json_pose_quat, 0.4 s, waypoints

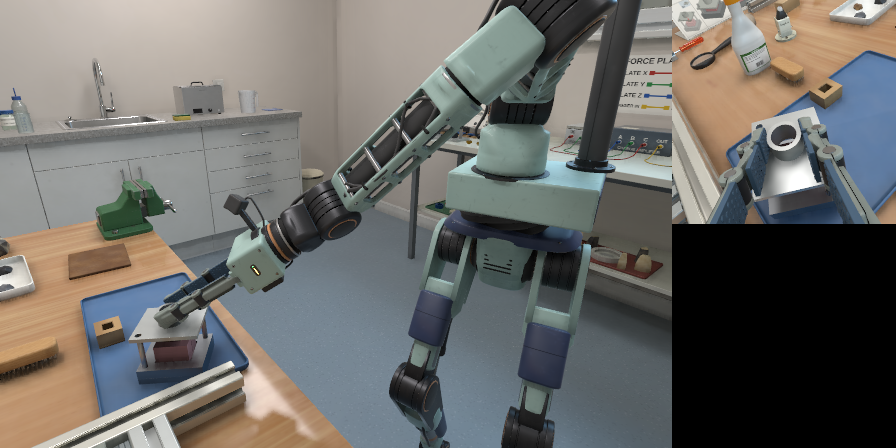R 610 -332 110, 55 -66 -51, -77 -63 0, 35. Camera 915 176 447, -77 -53 -36, -56 83 -2
{"arm": {"position": [0.610, -0.332, 0.110], "rotation": [0.212, 0.785, -0.371, 0.448], "gripper": 0.035}}

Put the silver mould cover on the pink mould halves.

{"arm": {"position": [0.610, -0.332, 0.092], "gripper": 0.026}}
